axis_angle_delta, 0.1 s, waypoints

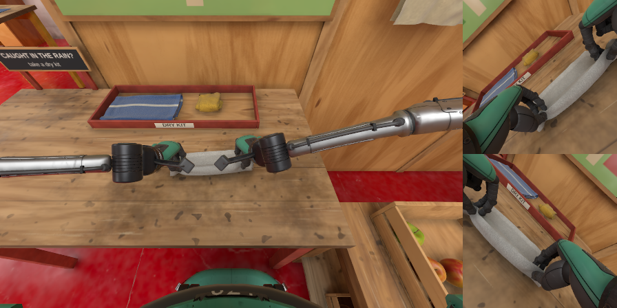R 449 -35 865, 7 3 -100, 96 28 8, 4, tips 16 35 125, 25 54 126, 6 55 125, -10 43 56, -22 42 51. L 429 162 865, 7 -2 -100, -99 10 -7, 0, tips 19 -45 123, 26 -60 125, 5 -57 123, -10 -42 56, -22 -42 51. Base. Head 0 46. Camera 122 0 1318, 62 0 -78, 0 -100 0

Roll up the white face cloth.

right position: 2.8 0.3 0.7; rotation: -0.16 0.99 0.00 11.6; gripper: 0.0; thumb: 0.5 4.4 -2.5; index: -0.8 -2.4 -1.2; middle: -0.1 -2.0 -1.2; ring: 0.0 0.0 0.0; little: 0.1 -0.1 0.1
left position: 2.6 0.3 0.6; rotation: 0.02 1.00 0.00 11.9; gripper: 0.0; thumb: 0.3 -3.8 -2.4; index: -0.6 2.2 -1.0; middle: 0.0 1.4 -0.7; ring: 0.0 -0.1 -0.1; little: 0.1 0.0 0.0
base: 0.0 0.0 0.0
head: 1.0 -0.3
